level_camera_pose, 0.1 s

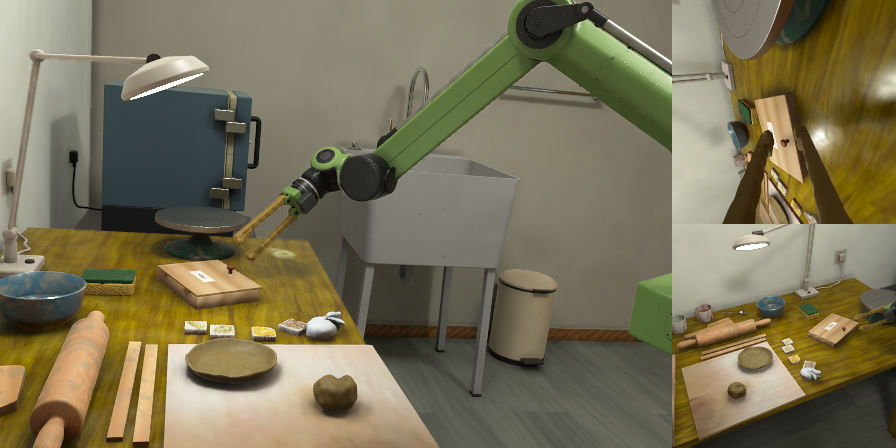R -151 374 1363, -63 63 -46, 51 78 37, 32. Camera 447, 2 22 97, 100 -10 0
R462593591437563454551578537032

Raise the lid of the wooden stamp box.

R461598587435560453548580536032
